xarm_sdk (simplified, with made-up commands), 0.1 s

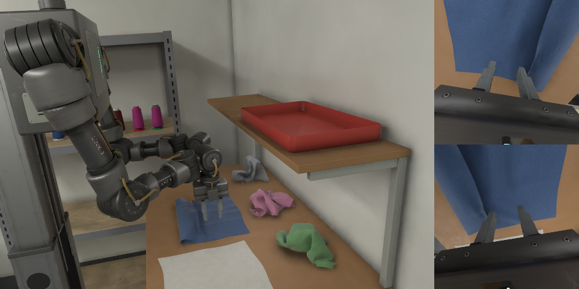R 422 -44 55, 0 0 -100, 100 -1 0, 41. L 422 122 54, 0 0 -100, -100 2 0, 40. Base. Camera 258 -959 592, 20 93 -30, 97 -23 -7
right.set_servo_cartesian([421.5, -44.0, 55.4, 180.0, -0.2, 89.2])
right.set_gripper_position(313)
left.set_servo_cartesian([422.5, 122.2, 54.3, -180.0, -0.1, -91.0])
left.set_gripper_position(312)
base.move(0.0, 0.0, 0.0)

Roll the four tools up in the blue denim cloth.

right.set_servo_cartesian([432.6, -44.7, 61.2, 179.8, -0.2, 89.3])
left.set_servo_cartesian([434.6, 121.3, 60.2, -179.9, 0.0, -91.0])
base.move(0.1, 0.0, 0.0)
